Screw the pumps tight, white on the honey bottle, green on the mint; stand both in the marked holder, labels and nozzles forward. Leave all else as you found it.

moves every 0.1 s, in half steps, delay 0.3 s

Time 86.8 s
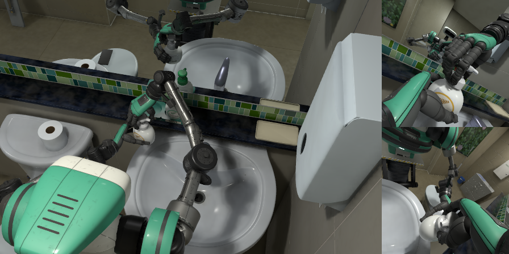C553 R456789469500600500408500460039t515521624i521575625m504576626r488568622l472570609e511765411 L457805470594529520514520403072t515500626i520411626m503414625r487415622l473413610e339816405

R496502500500602500500 L505496493502460500500e566542484
R494502499500602500500 L503496492502460500500e570538484
R494502499502600502500 L503496492502460500500e574532485
R494502501502600502500 L505496495502460500500e576526489
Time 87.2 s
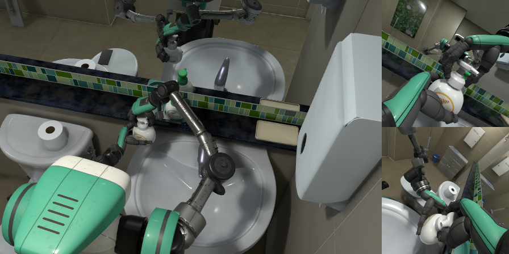C553 R456789469501600500402501518039t515521624i522574625m504575626r488568622l472570609e526767403 L457805470587529541536521409072t515500626i520411626m503413625r487415622l473413610e348824401

R494502503502600500500 L505496495502460500500
R496502504502600500500 L505498495500460500500
R495502505502600500500t504534489i499482495 L505496495500460500500
R495502505502600500500e446462534 L507496495500462502500
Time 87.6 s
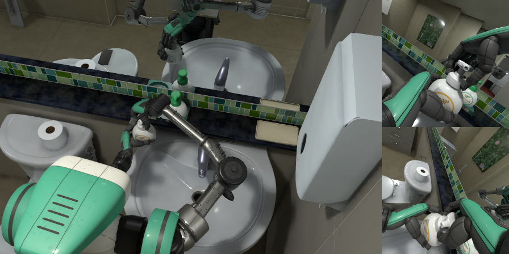C553 R455790468500600499441501581039t514520624i521573625m504575626r488568622l472570609e533761397 L457805470571529565561521424072t515499626i520411626m503413625r487414622l473413610e364831398

R497502506502602500500 L507496495502462502500
R497502506502602498500r500499499 L507496495502460500500e572490504
R498502504500596498500e417474535 L507496495500462500500e564480518
R498502504502578498500t507533489r500497499e429464520 L505496495500470502500e548478522
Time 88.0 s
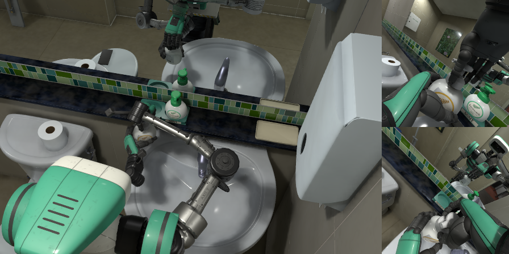C553 R454790469500600499511501599039t513520624i521573625m504575626r488568622l472570609e525754402 L457805471549529582581521444072t515499626i520411626m503413625r487414622l473413610e380833396

R498502502502554498500t508533489r500495499e447460508 L505496495502478502500
R498502500500530500500 Le519490510
R498500498500510500500r500498499
Ri499481495r501500500
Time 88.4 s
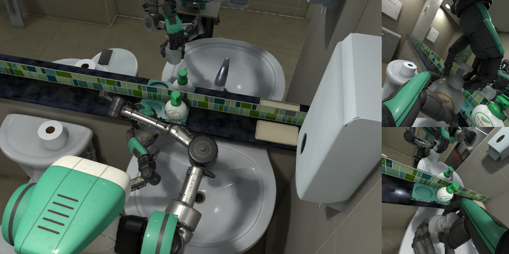C553 R454790470500600500571500570039t512521624i521573625m504575626r487568621l472570609e510747408 L457805471526529592592520468072t516499626i520410626m503413625r487415622l473413610e392830399

Lt500465498i501514501r501504500
Rt505525493i499485497m500490497r500499500
R498500500t502509498i499495499m500496499r500499500e496492498 L500498498e499496508
R498496500t500499500i500501500m500501500r499500500l500501500e496486496 L500498500500500500500e496492514
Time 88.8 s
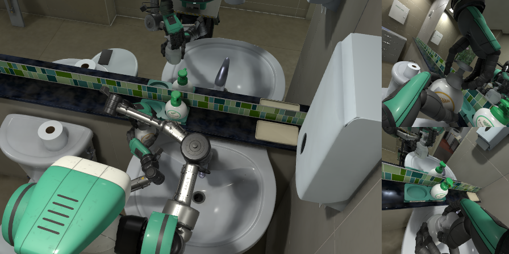C553 R455790470500600500580500560039t514521624i522573625m504575626r487567621l472570609e506744408 L457805471522528593594520472072t516499626i520410626m503413625r487415622l473413610e394829400

Rt500499500r500501500l500502500e498492498
R498498500500498500500t500499500i500501500m500502500r500502500l500503500
R500498496500484500500t500498500i500502500m500502500r500503500l500503500e511486491 L500500500500506502500
R501494494500464500500t501494500i500505500m500505500r500506500l500507500 L498498500500514502500t499465498r500505499
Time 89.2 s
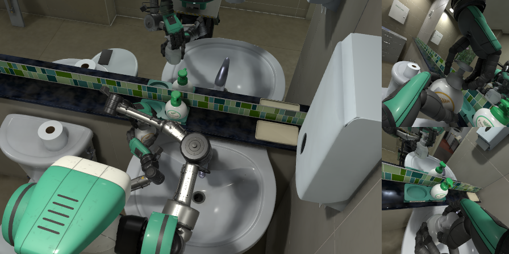C553 R455790470500600500580500560041t514519624i521575625m504576626r487567622l472571609e506743408 L457804471522528593594520472073t516499626i521410626m503413625r487414622l473413610e394829401

R501490492500440502500t501489500i500512499m501510499r501514500l500515500 L496500498500524502500
R503490492500420502500t501489501i500511500m501510500r501514500l500515500 L496500500500530502500
R505494495502412500500i500506500m500505500r500513500 L496498500500534500500
R502498496502412500500t501497500 L496498500500534500500
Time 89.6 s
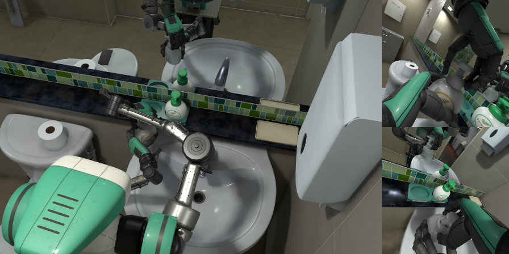C553 R455789470501600500571500570048t513516624i522578626m503580626r487571622l472575609e509741406 L457804471527528592592520467073t515499626i521410626m504413625r487414622l473413610e391829402

R502500498500412502500m500499500l501500500 L496498502500534500500e433498506
R502500498498410502500 L496498502500534500500t502465498
R504500498500410500500 L496498502500534500500
R504500500500412502500 L496500502500534500500
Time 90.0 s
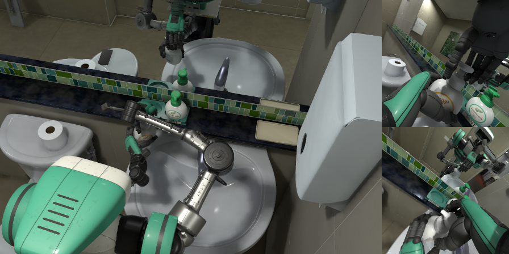C553 R455788469501600500524500597068t514506625i522588625m504589626r488586622l472590609e525745400 L457805471545529584583520448073t514500625i521411626m504413625r487414621l473413610e378831401

R504500500500412502500e515534496 L496498502500534500500
R504500500500412502500 L496498502500534500500
R502500500500410500500 L496498502500534500500t503465498r500504500e434470510
R502502500500410500500 L496500504500534500500
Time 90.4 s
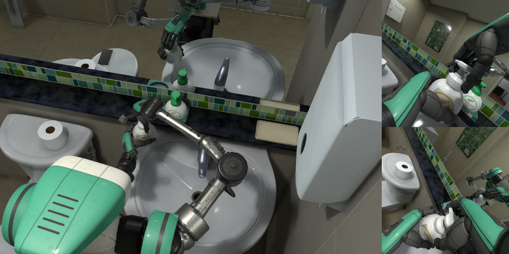C553 R455788468501600500450501587067t515506624i522588625m504588626r487588622l473590609e533753395 L457805471568529568565521427073t514500625i521411626m504414625r487414621l473413610e364829402

R502500502500410500500 L496498504500534500500
R502500502500410500500 L496498504500534500500
R502500502500410500500e426500544 L496496504500534500500
R500500502500414500500e416484543 L498498504500534500500
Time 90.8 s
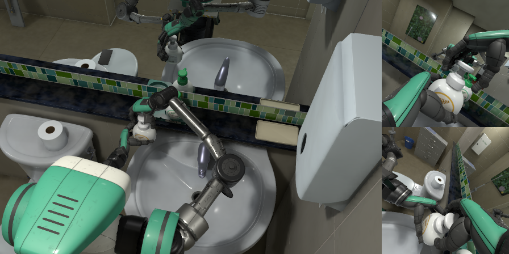C553 R456788469500600500407500537067t515506624i522588625m504588626r487588622l473590609e530760399 L458805470583529548543521412073t515500625i521411626m504414625r487414621l473413610e350823404

R496498500500432500500 L498500504500528500500
R494498497500452500500 L496498502500518500500
R498498498500474498500 L498498500500508500500
hold
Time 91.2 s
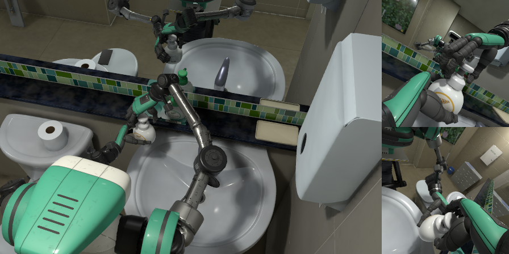C553 R457788469500600500404500471067t515506624i522588625m504588626r487588622l473590609e515761409 L458805470592529525519521404073t515500625i521411626m504414625r487414621l473413610e340815406

R502500498 Lt503465498i499513500
hold
Rt500504500i499497500m500497500r500497500l500498500
R500506502t500510500i499491500m500492500r500492500l500493500
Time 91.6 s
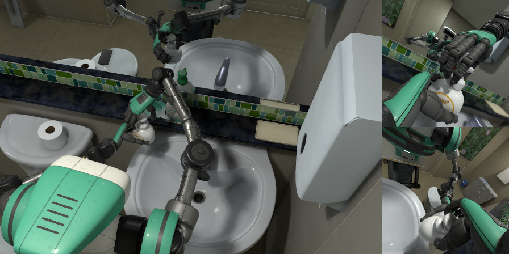C553 R456788469500600500413500450067t515506624i522588625m504588626r487588622l473590609e507760412 L457805470594528517511521403073t515500625i521411626m504414625r487414621l473413610e337812407

R500512504502500500500t500513500i500488500m500488500r500488500l500489500 L500498498498500498500
R500512504t500512500i500488500m500488500r500488500l500489500
R500508502t500510500i500488500m500487500r500488500l500489500 L502500498500500498500
Rt500505500i500498500m500500499r500493500l500490500 L502498498500500498500
